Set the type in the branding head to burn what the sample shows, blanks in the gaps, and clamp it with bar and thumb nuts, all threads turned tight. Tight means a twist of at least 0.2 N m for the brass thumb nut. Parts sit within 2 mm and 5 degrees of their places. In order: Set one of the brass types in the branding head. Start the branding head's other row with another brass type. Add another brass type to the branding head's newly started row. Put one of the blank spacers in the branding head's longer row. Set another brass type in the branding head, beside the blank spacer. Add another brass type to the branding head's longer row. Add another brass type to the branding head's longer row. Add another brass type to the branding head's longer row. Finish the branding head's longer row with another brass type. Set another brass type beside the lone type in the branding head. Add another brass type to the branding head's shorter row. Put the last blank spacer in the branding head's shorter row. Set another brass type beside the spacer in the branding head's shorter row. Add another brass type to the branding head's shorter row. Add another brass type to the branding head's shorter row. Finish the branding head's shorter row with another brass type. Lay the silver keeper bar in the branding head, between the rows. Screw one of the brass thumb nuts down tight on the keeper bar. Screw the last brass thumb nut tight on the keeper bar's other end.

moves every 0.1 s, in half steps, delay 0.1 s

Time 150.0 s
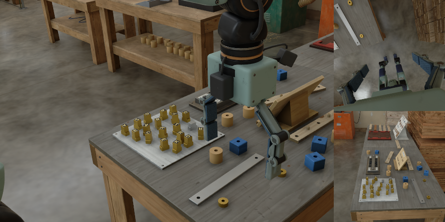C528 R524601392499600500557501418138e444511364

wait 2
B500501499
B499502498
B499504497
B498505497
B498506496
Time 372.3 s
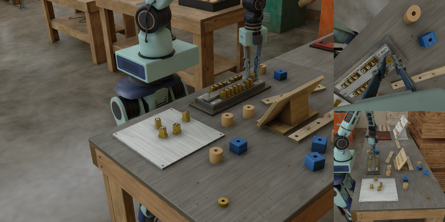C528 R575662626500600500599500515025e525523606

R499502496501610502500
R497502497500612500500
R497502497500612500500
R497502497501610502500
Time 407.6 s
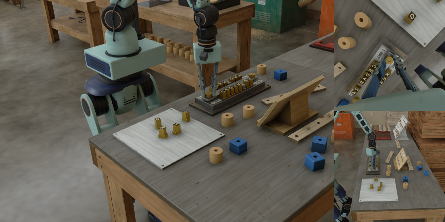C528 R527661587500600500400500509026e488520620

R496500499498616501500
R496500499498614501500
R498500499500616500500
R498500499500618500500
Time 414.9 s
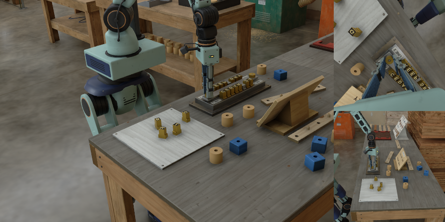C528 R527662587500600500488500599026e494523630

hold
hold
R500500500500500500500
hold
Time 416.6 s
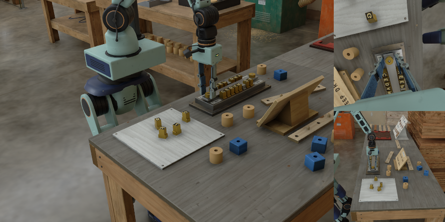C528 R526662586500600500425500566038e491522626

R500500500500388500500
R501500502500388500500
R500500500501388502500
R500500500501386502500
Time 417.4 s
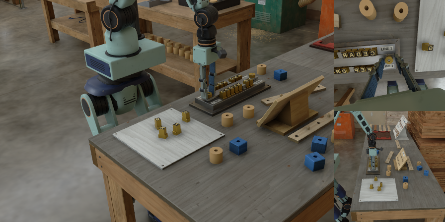C528 R527662586500600500444500417038e484520614

R501500502500388500500
R501500502500390500500
R500500500500388500500
R500500500500388500500
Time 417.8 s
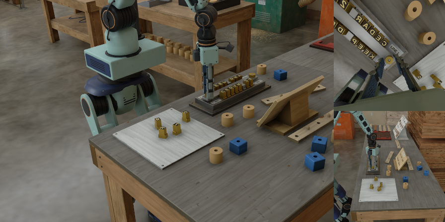C528 R527662586500600500525500403038e480521608

R501500502500388500500
R501500502500388500500
R500500500500388500500
R500500500500388500500e485506477
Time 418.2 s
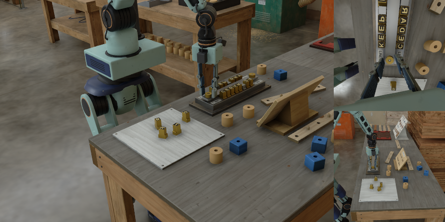C528 R527662587500600500590500456038e477522601

R500500500500388500500
R501500502500394500500
R500500500499422498500
R500500500500454500462
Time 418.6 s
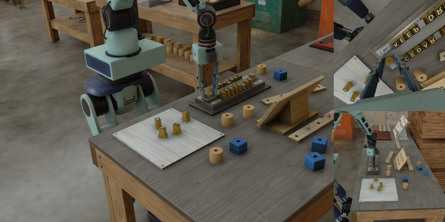C528 R527662586500600500594500534038e473523596

R500500500500478500500
hold
hold
hold
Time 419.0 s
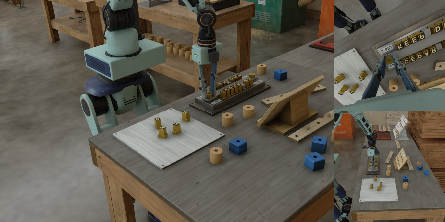C528 R527662586500600500588500547026e472524594

hold
R500500500500508500500
R500500500500546500500
R500502500500588500500
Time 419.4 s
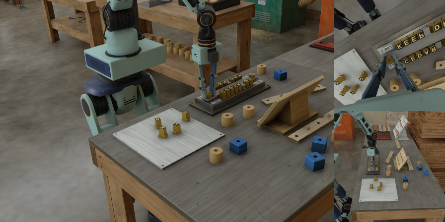C528 R527662586500600500591500541025e472524594

R500502500500606500500
R500502500500610500500
R500502500500610500500
R499502498500610500500
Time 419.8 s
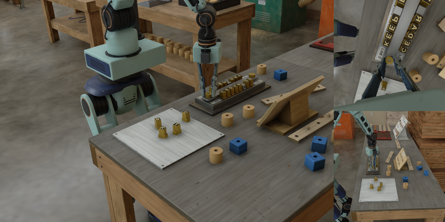C528 R527662586500600500593500464025e476522600

R499502498500610500500
R498502499500610500500
R498502499500610500500
R498502499500608500500
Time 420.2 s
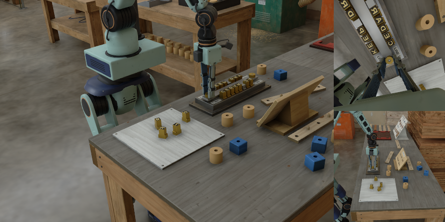C528 R527662586500600500537500407025e479521606

R498502499500610500500
R498502499500610500500
R498502499500610500500
R496502499500610500500
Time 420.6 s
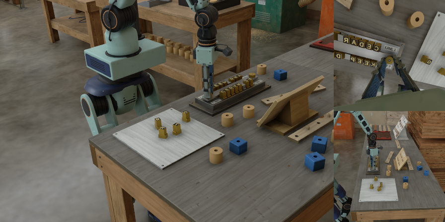C528 R527662586500600500456500410025e483520612

R496502499500610500500
R496502499500610500500
R496502499500610500500
R496502499500602500500
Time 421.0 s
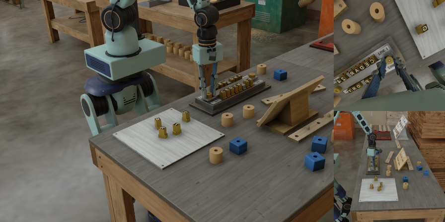C528 R527662586500600500404500472025e486521617

R496502499500564500500
hold
R496502499500502500500
hold
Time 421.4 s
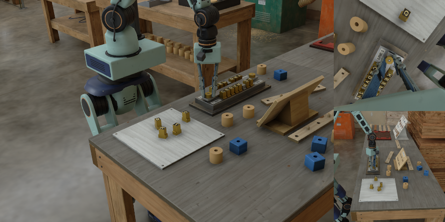C528 R527662586500600500401500511025e488521620

R496502499500506500500
R498500499500536500500
R498500499500564500500
R498500499500560500500
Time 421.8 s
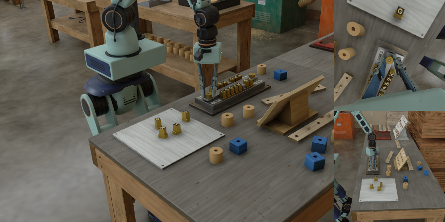C528 R527662587500600500404500529025e489521621

R498500499500544500500
R498500499500536500500
R498500499498534501500
R498500499498534501500
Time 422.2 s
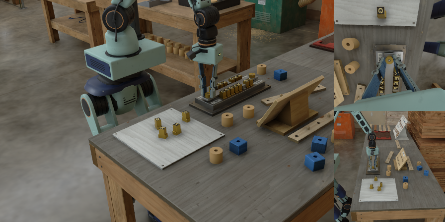C528 R527662587500600500420500559025e490521624

R498500499500532500500
R498500499500520500500
hold
R500500500500500500500
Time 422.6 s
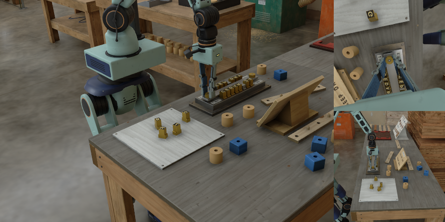C528 R527662587500600500431500573025e491522625

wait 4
R500500500500502500500
R500500500500512500500
R500500500500524500500
R500500500500520500500
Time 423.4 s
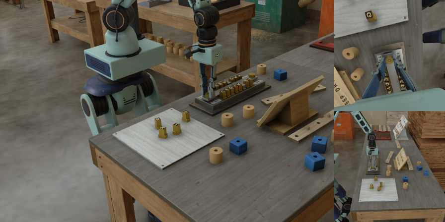C528 R527662587500600500435500576025e491522625

hold
hold
R500500500500504500518
hold
